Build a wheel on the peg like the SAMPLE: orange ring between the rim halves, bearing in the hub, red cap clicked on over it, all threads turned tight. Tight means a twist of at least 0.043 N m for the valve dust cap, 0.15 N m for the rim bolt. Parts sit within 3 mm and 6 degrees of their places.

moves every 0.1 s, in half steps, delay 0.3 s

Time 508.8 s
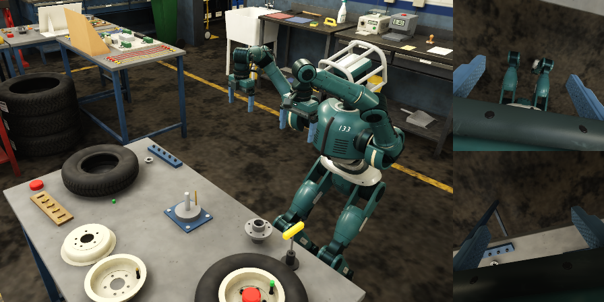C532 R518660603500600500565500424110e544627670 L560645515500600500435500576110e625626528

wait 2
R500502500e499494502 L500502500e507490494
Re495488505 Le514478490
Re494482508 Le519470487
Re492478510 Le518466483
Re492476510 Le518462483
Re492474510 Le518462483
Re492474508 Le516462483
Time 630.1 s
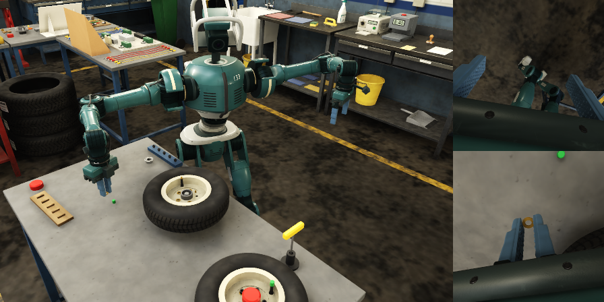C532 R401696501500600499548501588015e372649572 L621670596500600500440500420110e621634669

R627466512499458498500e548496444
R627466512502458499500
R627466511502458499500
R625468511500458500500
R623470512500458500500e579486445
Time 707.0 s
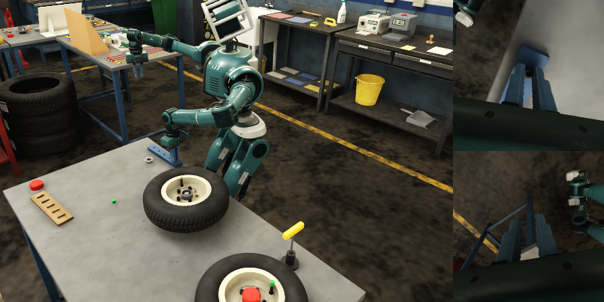C532 R385670716500600499594500535020e419643778 L445721593500600500442500418012e501643548

L462440400500482500500
L464452383500478500500
L470454376498478501500e512490499
L488452375498476501500e520484499
L510450378498474501500
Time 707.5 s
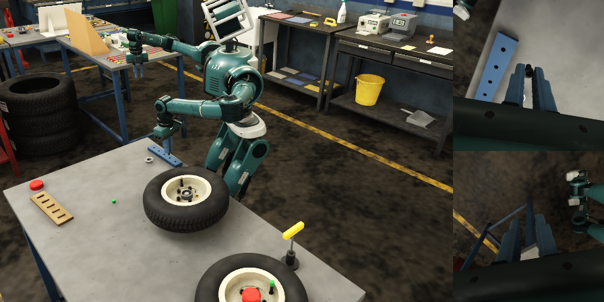C532 R385670716500600499594501535020e419643778 L439702579500600501450501414012e507638547

L541450386498472501500
L567448398500472500500
L583448404499474498500
L588450409499474498500
L590452410499474498500
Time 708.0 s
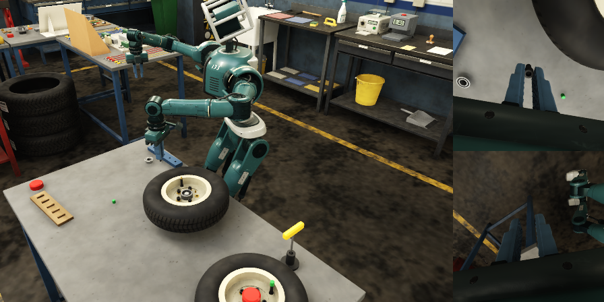C532 R385670716500600499594500535020e419643778 L439689546500600500471500404012e515636546

L588454411498474499500
L579466422498478499500
L567484433499480498500
L551518450499486498500
L533550467498490501500
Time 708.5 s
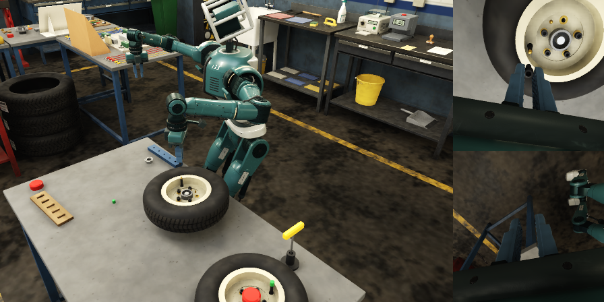C532 R385670716500600499594501535020e419643778 L463675520500600500496500400012e531638546

L518562483
L507558494500498500500
L501552498
L500548500
L500546500
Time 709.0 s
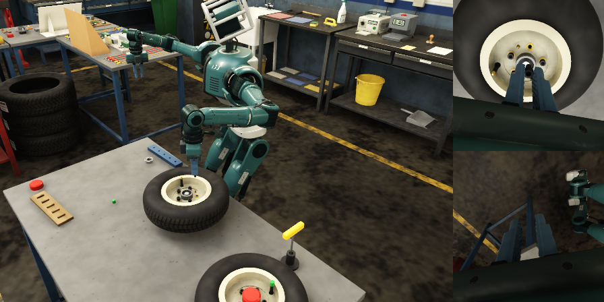C532 R385670716500600499594501535020e419643778 L475682508500600500508500400012e538642547

L500544500
L500540500
L500534500
L500520500
hold
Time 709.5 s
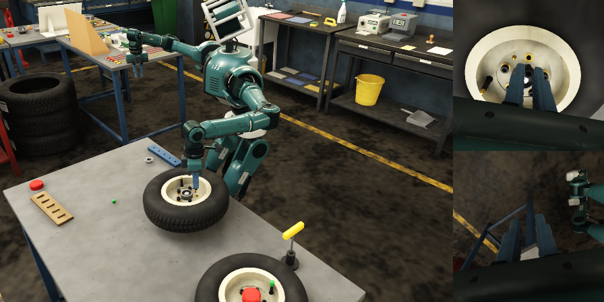C532 R385670716500600499594501535020e419643778 L475695508500600500508500400012e539644547

hold
hold
L501500502
L502504501
L504506501
L502508501499500498500
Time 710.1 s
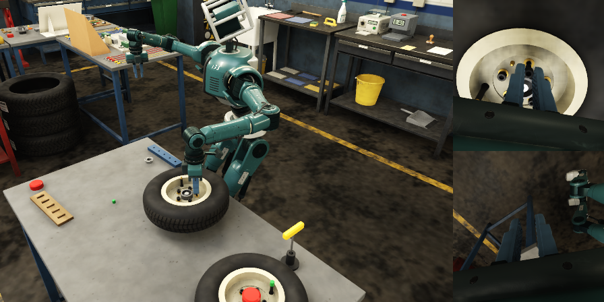C532 R385670716500600499594501535020e419643778 L475700508500600500508500400012e540645547

L501508502
L499504502
L498502501
L498504501
L498506501
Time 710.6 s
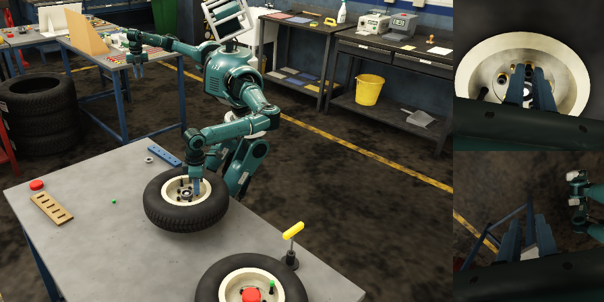C532 R385670716500600499594500535020e419643778 L476702509501600500508500400012e540645547

L500506500
L500508500
L500508500
L501510502
L501510502
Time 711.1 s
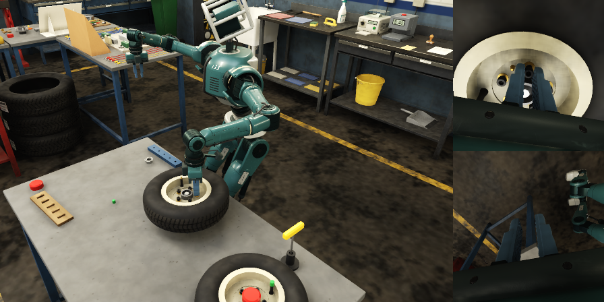C532 R385670716500600499594501535020e419643778 L475703509501600500508500400012e540645547

L500500500500500500500
hold
hold
hold
hold
hold
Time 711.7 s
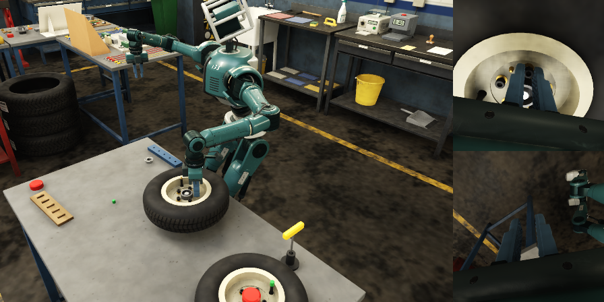C532 R385670716500600499594500535020e419643778 L475704508501600500508500400012e540646547

L499500502500500500510
L499500502500500500508
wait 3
L502486499
L502466499
L500436500500502500500
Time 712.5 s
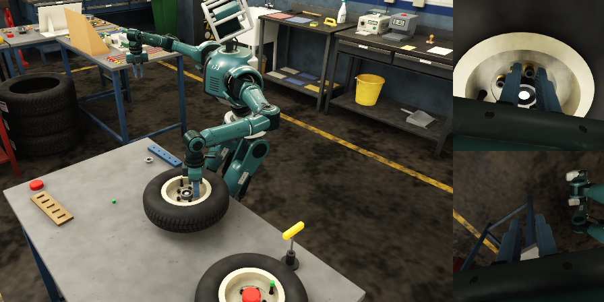C532 R385670716500600499594501535020e419643778 L475704509501600499508499400020e540646547

L499410502500504500500
L488408518500512500500
L475426538500522500533
L456462563500534500500
L441496583502548499500
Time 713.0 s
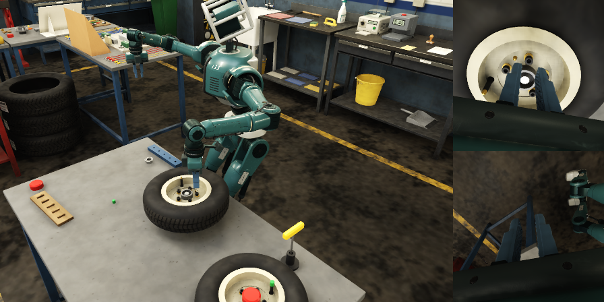C532 R385670716500600499594500535020e419643778 L475691509500600499507499400020e540644547

L434520596501556498500
L431532601502560499500
L428536603500560500500e453488496
L428536603500560500500e448482497
L430536603502560501500
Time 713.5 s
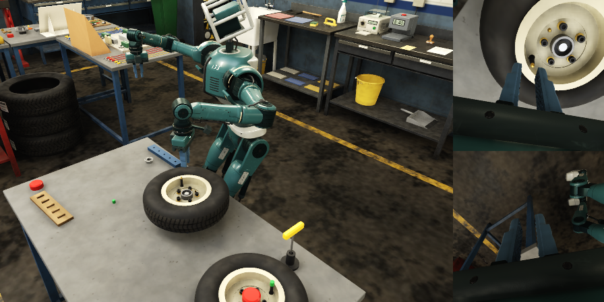C532 R385670716500600499594500535020e419643778 L463683527501600499471500404022e534642546

L430538603502560501500
L428538603502560501500
L429536601500558500500
L429536601500558500500
L429536601502560501500
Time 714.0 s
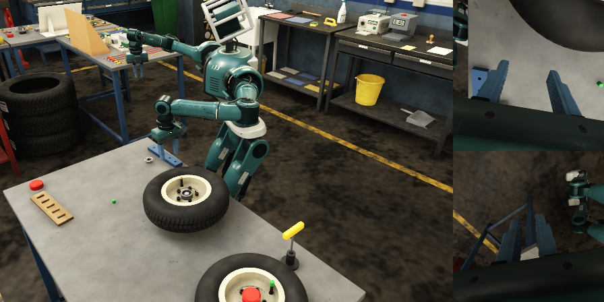C532 R385670716500600499594500535020e419643778 L444693555501600499424500435053e518639546

L429540599502558501500e401504534
L432544596501556502500e407508539
L444554581501546502500e419516540
L459564558501534502500e442528532
L476558533500520500500
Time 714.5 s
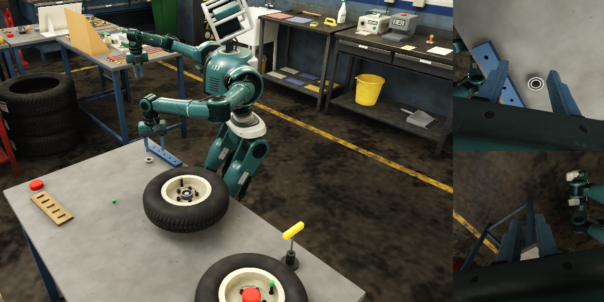C532 R385670716500600499594501535020e419643778 L424703583501600500401501486053e492640551

L489546515500510500500
L497528505
hold
hold
hold
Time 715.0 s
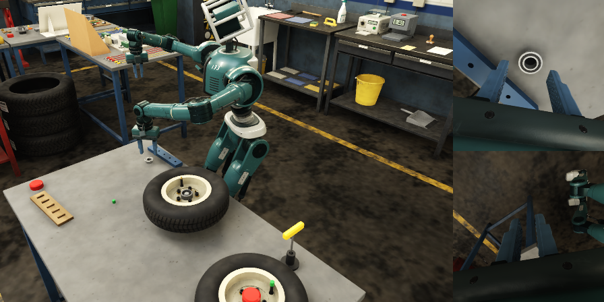C532 R385670716500600499594500535020e419643778 L415718597501600500401501515053e477646559

hold
L498514501
L494526502501500502500
L496530501
L498524501
L500514500
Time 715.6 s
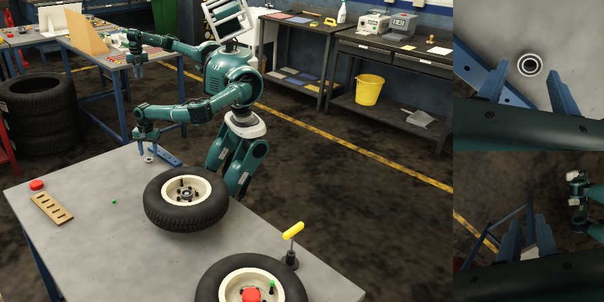C532 R385670716500600499594501535020e419643778 L415720598500600500401500515053e477647559

L500504500500500500460
L500500500500500500460
L500500500500500500460
L500500500500500500461
hold
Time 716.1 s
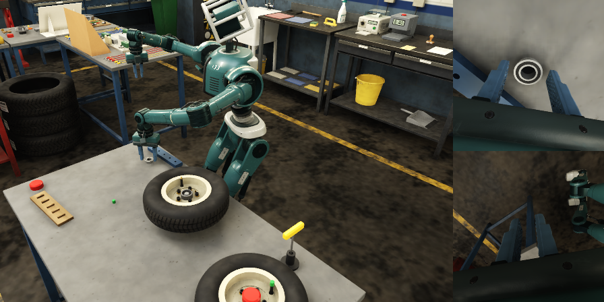C532 R385670716500600499594501535020e419643778 L414725598499600500401499515048e476650560

hold
L500496500
L500478500
L501454498
L509430485500494500500
L520416466500488500500
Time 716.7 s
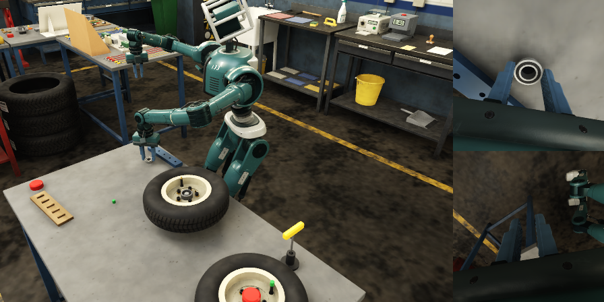C532 R385670716500600499594500535020e419643778 L414725598500600500401500515037e476650560

L539420434500478500500
L556434405499468498500e586470457
L565444390500464500500e595474461
L566452388500464500500
L568456387499462498500
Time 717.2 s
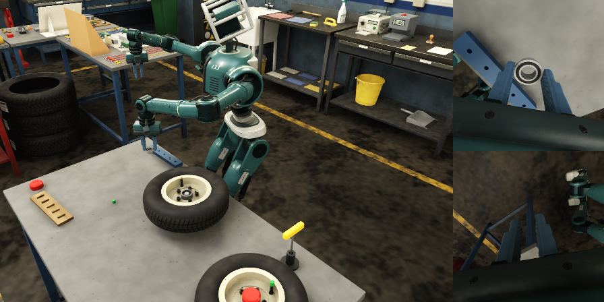C532 R385670716500600499594500535020e419643778 L420705587499600500400499502037e485642555

L568456387501460498500
L565456386500462500500
L565454386500462500500
L565454386499462498500
L565456386499462498500
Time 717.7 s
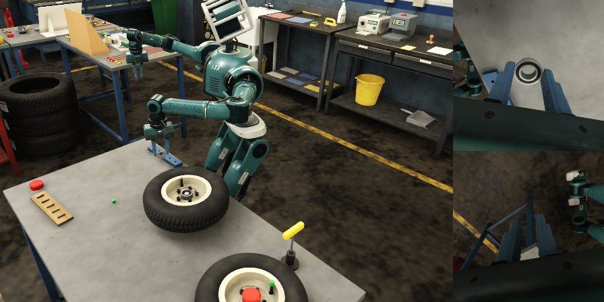C532 R385670716500600499594501535020e419643778 L438692556499600501406499467037e511639546

L565456386499462498500
L564460388498462501500e530494503
L558480398498466501500e519494501
L550508413499472498500
L534540440499480498500
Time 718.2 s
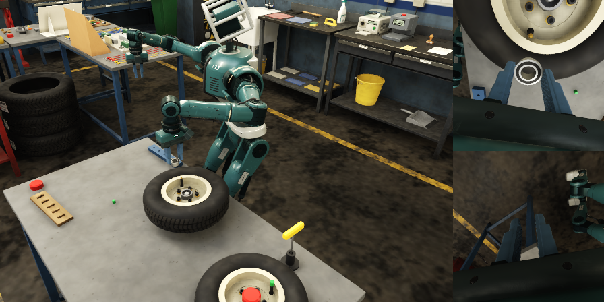C532 R385670716500600499594501535020e419643778 L456680525499600501423500436037e527640546

L518560464498488499500
L508560483
L501552496
L500544500
L500536500
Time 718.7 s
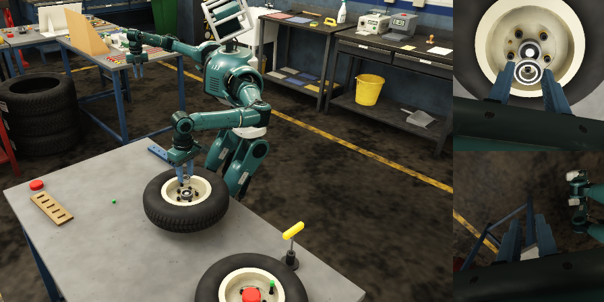C532 R385670716500600499594501535020e419643778 L466688508500600500438500422037e531641546

L500520500
hold
hold
hold
L500500500
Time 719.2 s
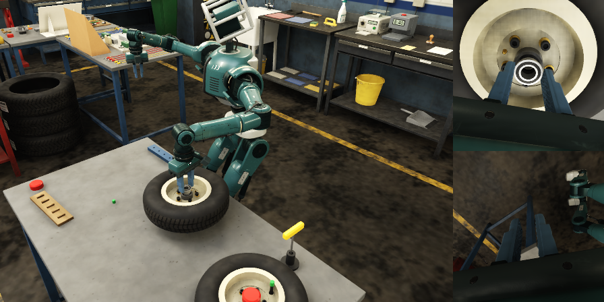C532 R385670716500600499594500535020e419643778 L466697508500600500438500422037e531643546

hold
L500504500
L500508500
L500510500
L500508500
L500508500
L500510500
L498510501501500502500
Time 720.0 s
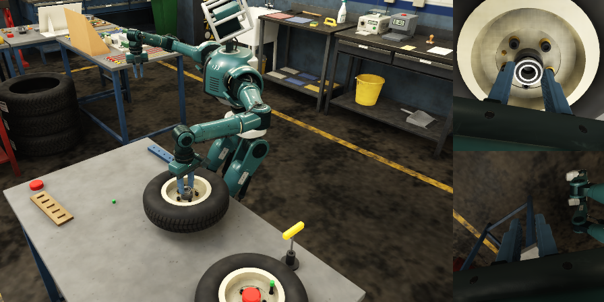C532 R385670716500600499594500535020e419643778 L466699508500600500438500422037e532644546

L498510501
L498508501
L498508501
hold
L500500500
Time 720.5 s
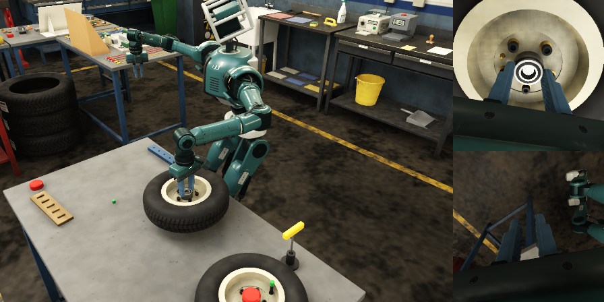C532 R385670716500600499594501535020e419643778 L467701508499600500438500422037e532644546

hold
hold
L498500501
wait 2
L498500501500500500510
hold
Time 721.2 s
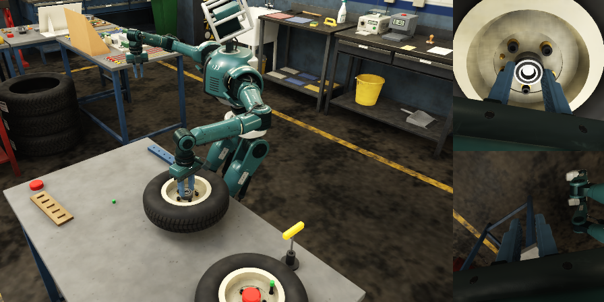C532 R385670716500600499594501535020e419643778 L467701508499600500438500422037e532644546

hold
hold
L502496499
L502480499
L501458498500500500521
L499434498
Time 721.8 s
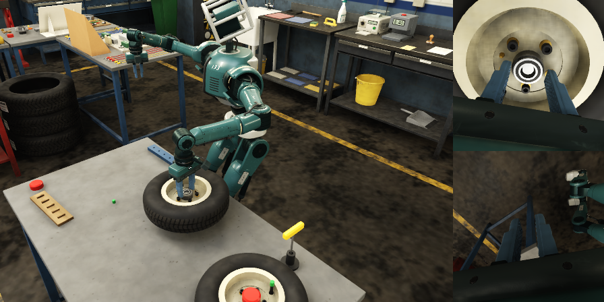C532 R385670716500600499594501535020e419643778 L466701508499600500438500422047e532644546

L498424501
L500436500
L500458500
L500480500
hold
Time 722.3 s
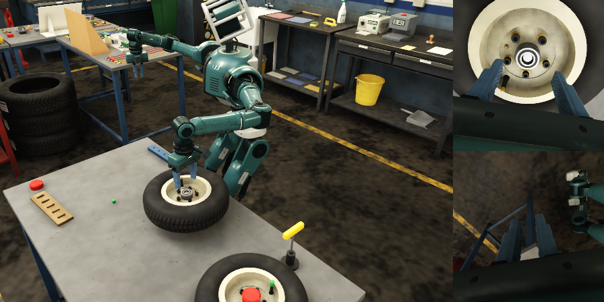C532 R385670716500600499594501535020e419643778 L466688507499600500438499422068e531642546

hold
hold
B500501498
B501503491
B503505481
B505508471
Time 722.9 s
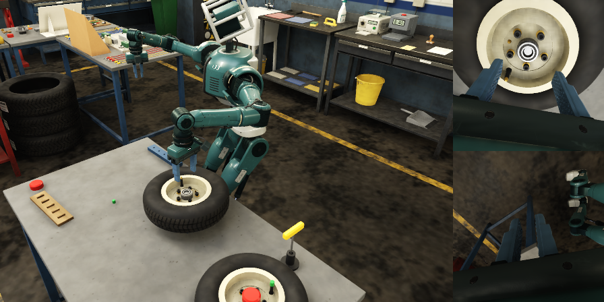C532 R385670716500600499594501535020e419643778 L466682507499600500438500422068e530641546

B506510463
B508512455
B509514447
B510517439
B511518433
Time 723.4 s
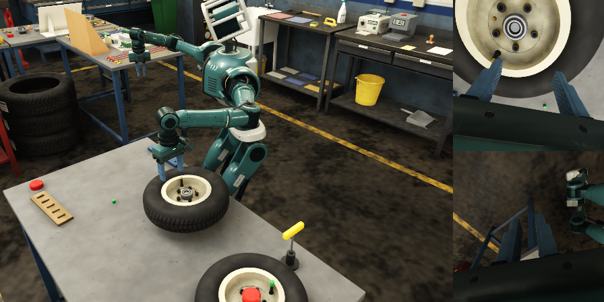C532 R388670723500600499596501527020e427643782 L452682508499600500431500427068e518641541

B512519429
B513520426
B513521422
B514521420
B514521419
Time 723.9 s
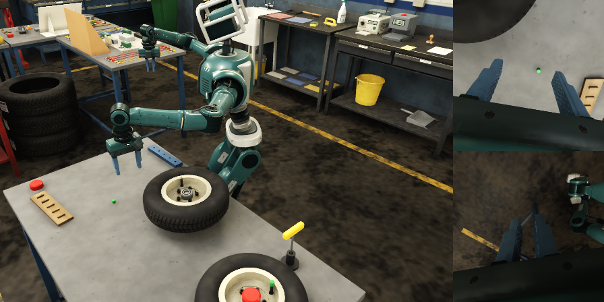C532 R399670740499600499600501503020e450643788 L411683517499600500416500445068e483641533

B514522419
B513521421
B513520424
B513519428
B512519432
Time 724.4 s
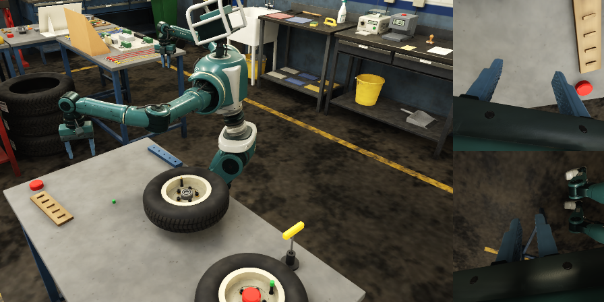C532 R418670758499600499596501473020e482643789 L362682541500600501404500473068e437641535

B510517438
B509515445
B508513452
B506511460
B505508469
